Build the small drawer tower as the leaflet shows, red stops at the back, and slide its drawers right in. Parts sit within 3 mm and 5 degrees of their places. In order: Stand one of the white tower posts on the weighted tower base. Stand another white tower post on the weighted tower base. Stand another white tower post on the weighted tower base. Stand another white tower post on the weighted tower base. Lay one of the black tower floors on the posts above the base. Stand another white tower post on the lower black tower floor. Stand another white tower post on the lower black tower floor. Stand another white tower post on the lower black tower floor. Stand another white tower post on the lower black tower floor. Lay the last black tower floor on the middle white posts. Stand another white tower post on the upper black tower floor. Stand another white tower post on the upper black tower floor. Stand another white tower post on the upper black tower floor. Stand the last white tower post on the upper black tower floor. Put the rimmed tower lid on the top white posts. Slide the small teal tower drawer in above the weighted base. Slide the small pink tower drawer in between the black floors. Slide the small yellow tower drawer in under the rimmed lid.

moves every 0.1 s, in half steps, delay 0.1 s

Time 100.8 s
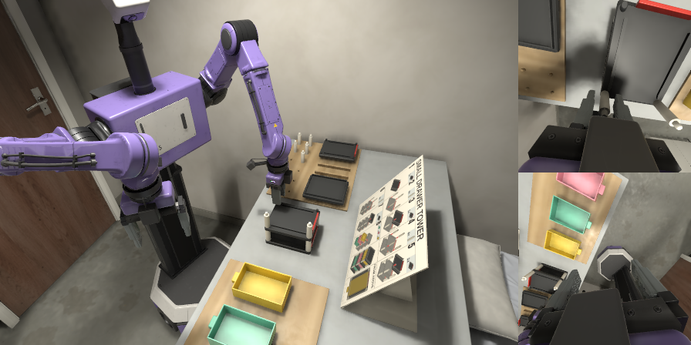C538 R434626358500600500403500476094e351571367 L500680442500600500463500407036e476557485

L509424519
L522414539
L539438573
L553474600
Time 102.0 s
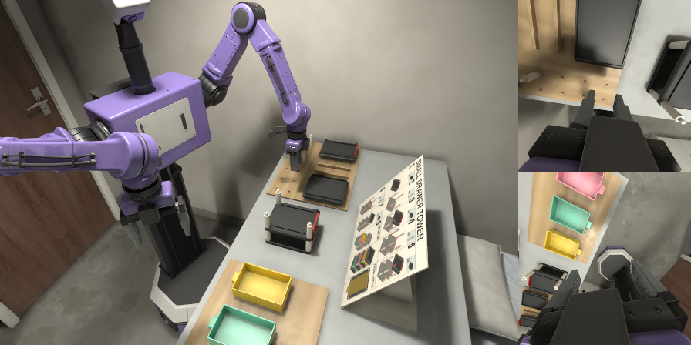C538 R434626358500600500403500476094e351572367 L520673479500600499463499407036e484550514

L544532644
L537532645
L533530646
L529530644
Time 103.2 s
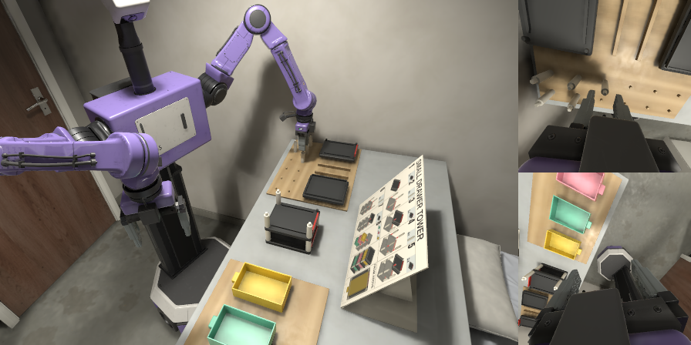C538 R434626358500600500403500476094e351571367 L531683525500600500463500407036e489557541

L501518499
L501538499
L501558499
L501566499
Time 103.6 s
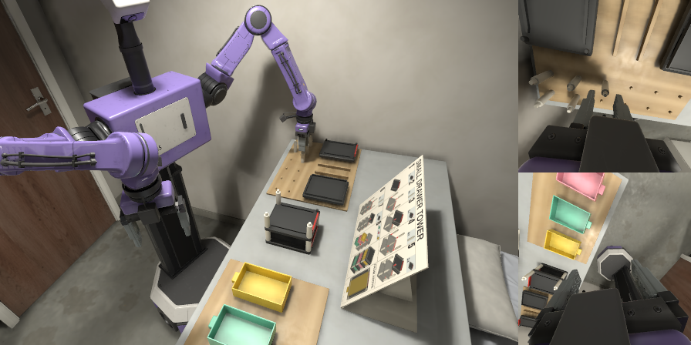C538 R434626358500600500403500476094e351571367 L531685525500600500463500407036e491558540

L500564500
L500558500
L500540500
hold
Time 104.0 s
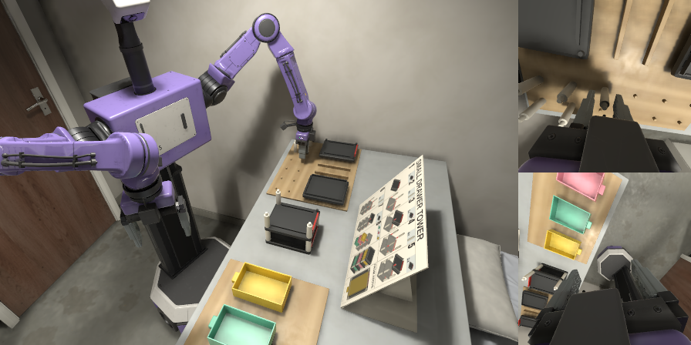C538 R434626358500600500403500476094e351571367 L531694525500600500463500407036e497564538

hold
L500502500499500499464
hold
hold
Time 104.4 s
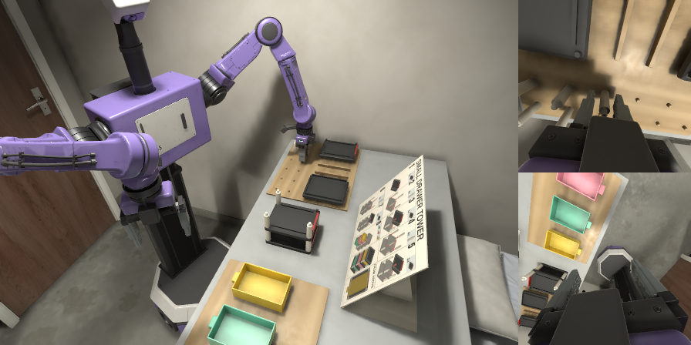C538 R434626358500600500403500476094e351571367 L531697525500600500463500407024e499566537

L500500500500500500500
hold
hold
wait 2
L500474497
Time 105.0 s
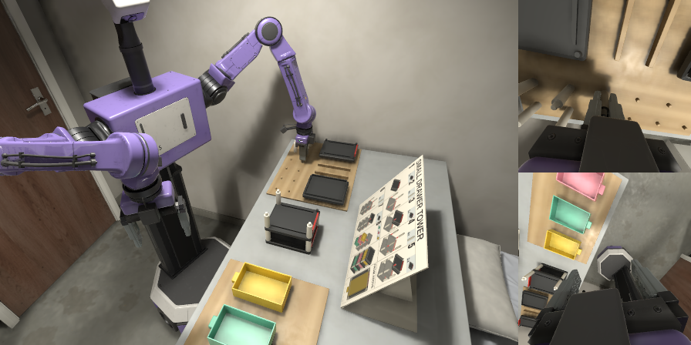C538 R434626358500600500403500476094e351571367 L531697525500600500463500407016e499566537

L498448489
L499430455
L497428416
L499440380
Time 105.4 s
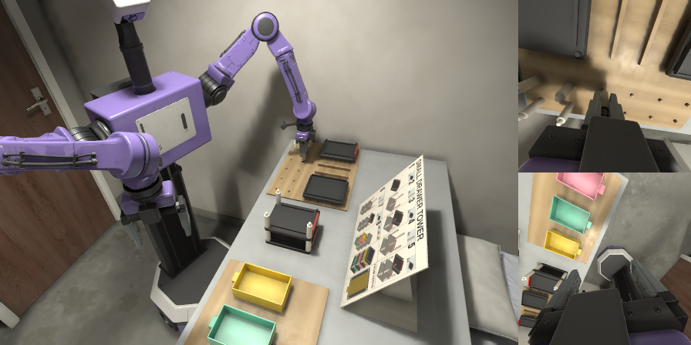C538 R434626358500600500403500476094e351571367 L531689520501600500463500407016e494560535

L500452357e491478427
L499464347
L499468344
L499468344
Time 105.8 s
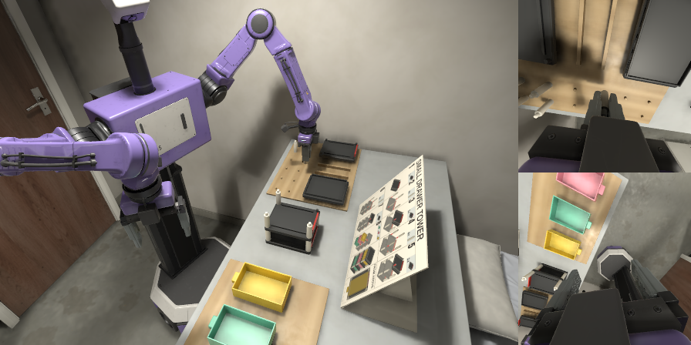C538 R434626358500600500403500476094e351571367 L532683501500600501463501407016e493557527

L497468343
L497468343
L497468343
L497468343
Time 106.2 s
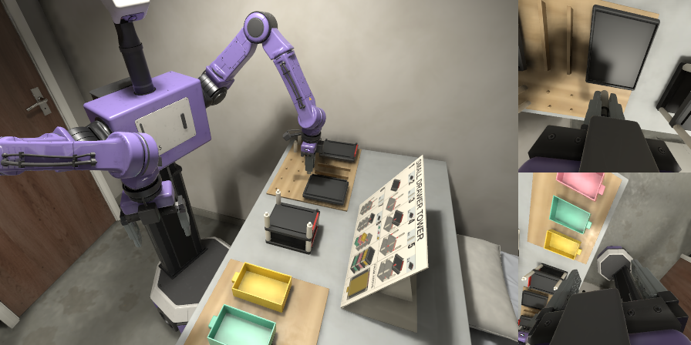C538 R434626358500600500403500476094e351571367 L532678478501600501463501407016e493557513

L499468344
L497468343
L497470343
L497472343
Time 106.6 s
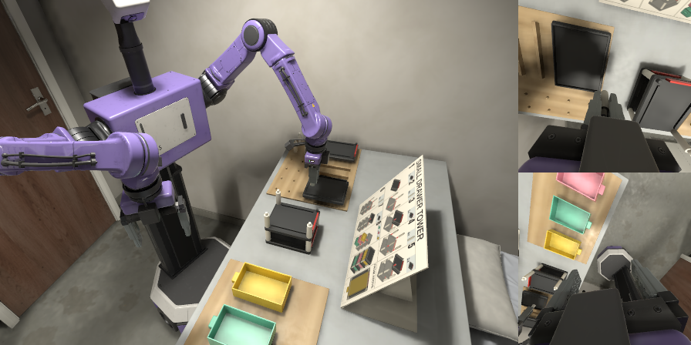C538 R434626358500600500403500476094e351571367 L532674455500600501463501407016e491560501

L497480348
L499504377
L497528411
L498532450
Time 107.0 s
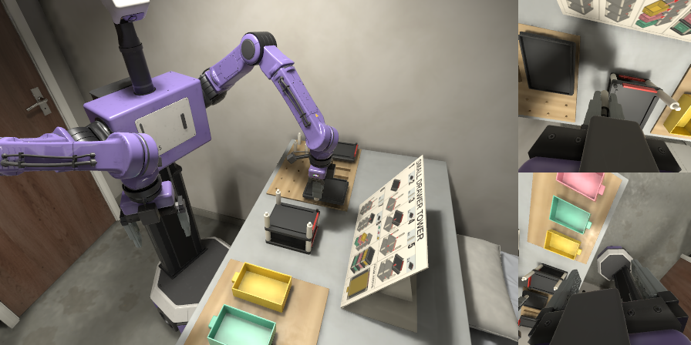C538 R434626358500600500403500476094e351571367 L532671433500600501463501407016e490566488

L500524476
hold
hold
hold
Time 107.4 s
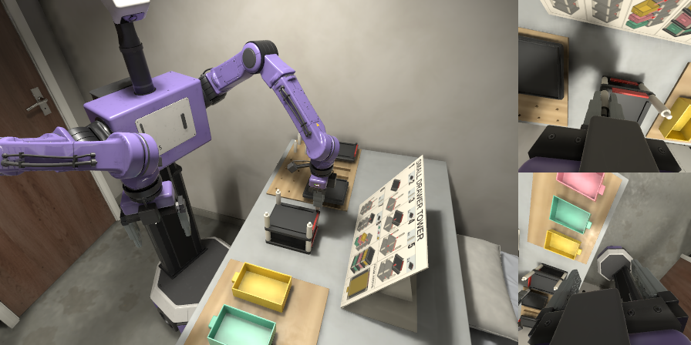C538 R434626358500600500403500476094e351571367 L532675429500600500463500407016e491571483

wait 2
L501502501
L501502501
L501506501
L500510500
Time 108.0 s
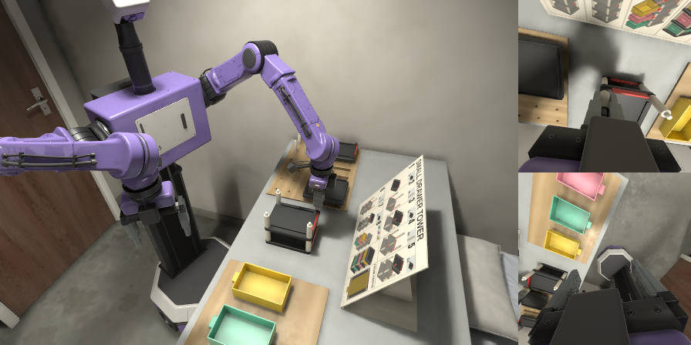C538 R434626358500600500403500476094e351571367 L532675429500600500463500407016e491571483

L500514500
L500516500
L500516500
L500516500
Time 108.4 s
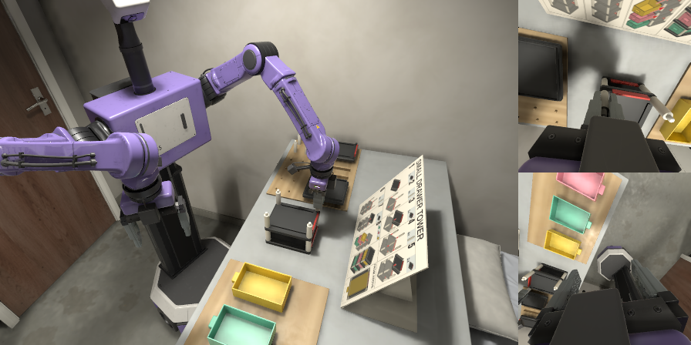C538 R434626358500600500403500476094e351571367 L532677429500600500463500407016e491572482

L500514500
L500512500
hold
hold
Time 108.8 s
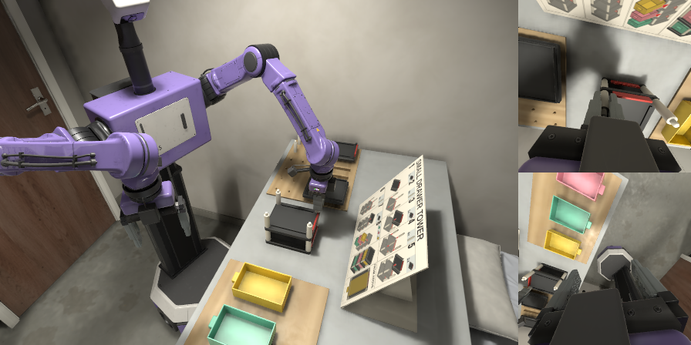C538 R434626358500600500403500476094e351571367 L532679429500600500463500407016e492573482

hold
hold
L500504500500500500520
hold
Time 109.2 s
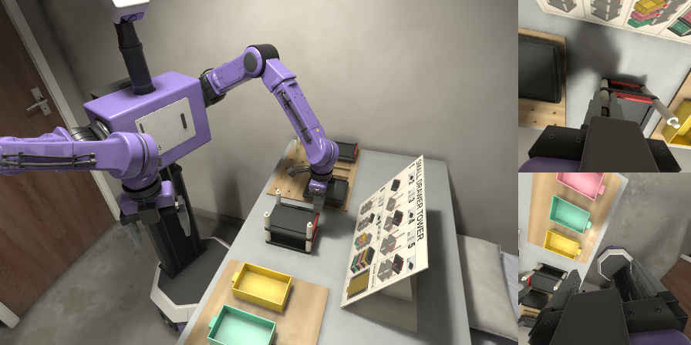C538 R434626358500600500403500476094e351571367 L532679429500600500463500407016e492573482

hold
hold
L499494501
L499470501e502486514
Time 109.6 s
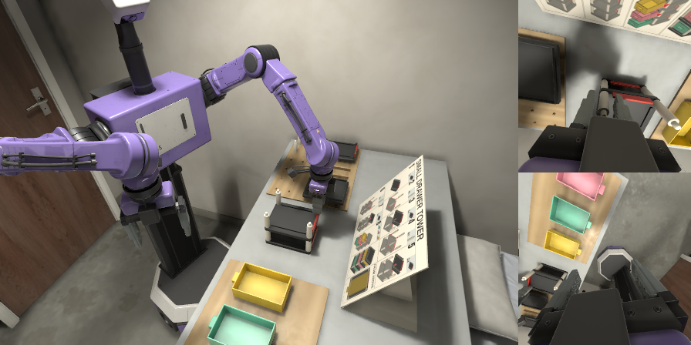C538 R434626358500600500403500476094e351571367 L532680429500600500463500407036e492574482

L501444504500498500488e496470522
L511420517500490500500
L521412535500478500500
L538436565500464500500
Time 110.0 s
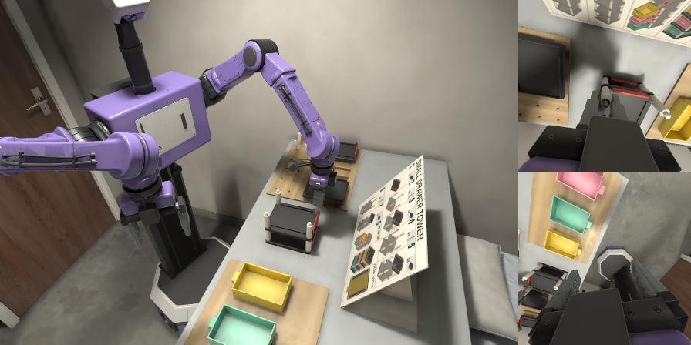C538 R434626358500600500403500476094e351571367 L533672430501600500465500406024e491570484

L554470589499454501500
L564502609500450503500
L571518617499448501500
L572526621501448501500
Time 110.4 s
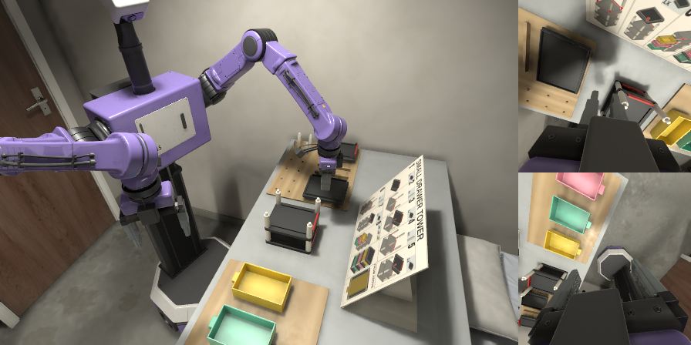C538 R434626358500600500403500476094e351571367 L540667442500600499487499401024e491565491

L572526621501446499500
L571526622501446499500
L571524622500446500500
L572524621500448500500
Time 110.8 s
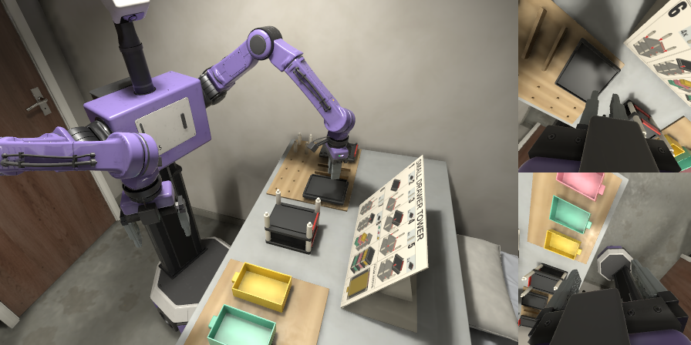C538 R434626358500600500403500476094e351571367 L551671460500600500514500401024e495565498

L572526621500446500500
L572526621500446500500
L571526622501446499500e535532547
L571526622501448499500
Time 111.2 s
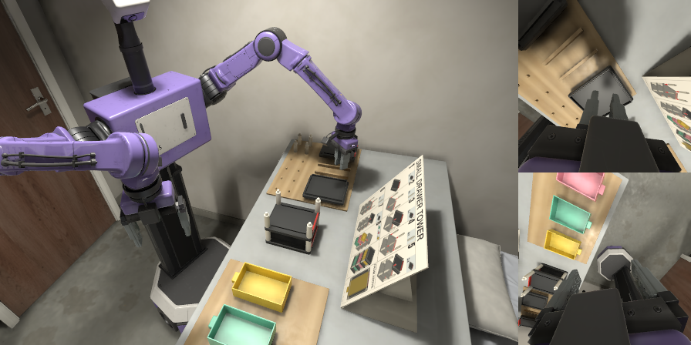C538 R434626358500600500403500476094e351571367 L562675479500600499541499409024e500568505

L571526622501448499500
L572526621500448500500
L572526621500446500500
L572526621500446500500
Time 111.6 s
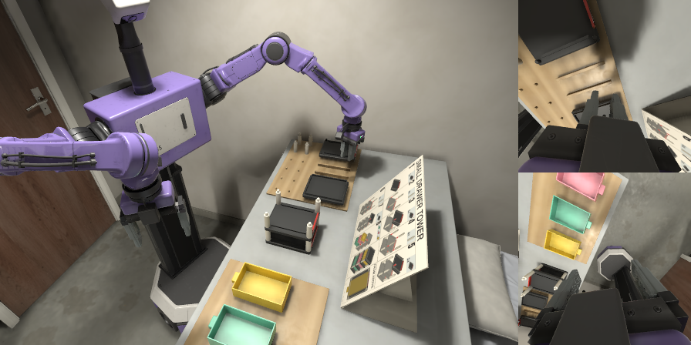C538 R434626358500600500403500476094e351572367 L572678497500600499564500423024e505574512

L572524621500446500500
L572524621501448499500
L570524618501450499500
L563522608501454499500
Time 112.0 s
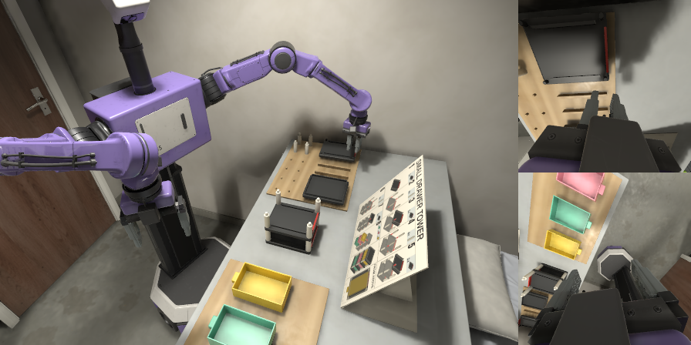C538 R434626358500600500403500476094e351572367 L583682515500600499583500444024e510583518

L554518592501460499500
L535512563
hold
L508502515499494499500
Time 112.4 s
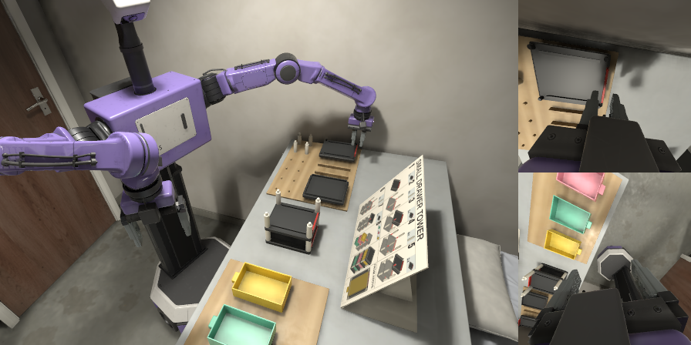C538 R434626358500600500403500476094e351572367 L590685528500600500592500461024e513595524

hold
hold
hold
L499522501503498500500
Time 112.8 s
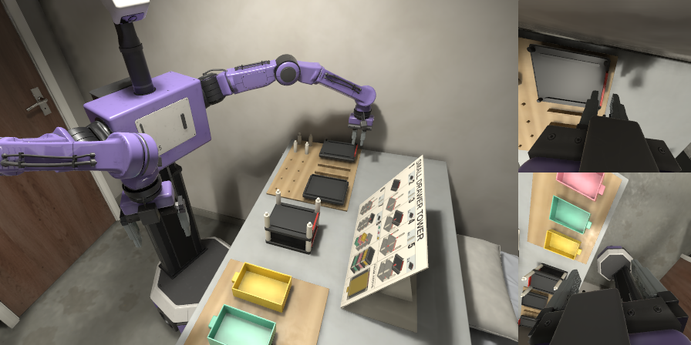C538 R434626358500600500403500476094e351572367 L591685529500600499593500463024e514597525

L497544500
L497562500
L497564500
L499548501
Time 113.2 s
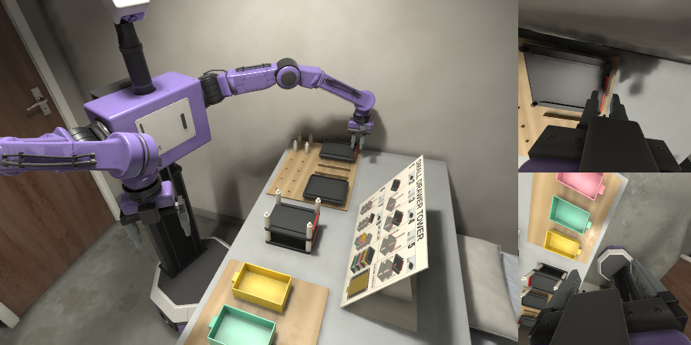C538 R434626358500600500403500476094e351572367 L591691529500600501593500464024e514600524

hold
hold
L500504500500500500476
hold
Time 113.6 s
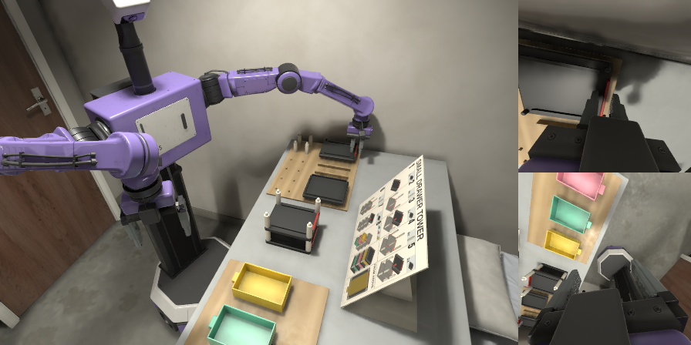C538 R434626358500600500403500476094e351571367 L590696529500600501593500464021e515605524

hold
hold
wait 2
L496478493
L489456483
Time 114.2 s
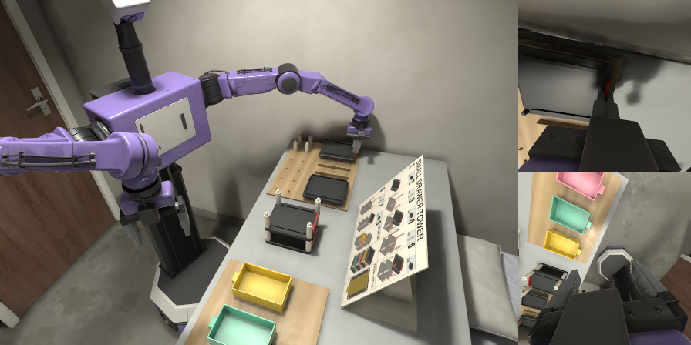C538 R434626358500600500403500476094e351572367 L590696529500600501593500464004e515605524

L471442451
L450438421
L433444396500500500500
L423448386
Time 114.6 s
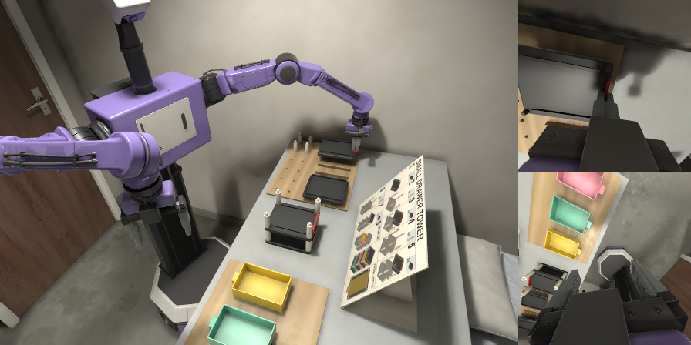C538 R434626358500600500403500476094e351571367 L587689522500600500593500464004e513595521

L421454380
L421456380
L419456379
L421456377
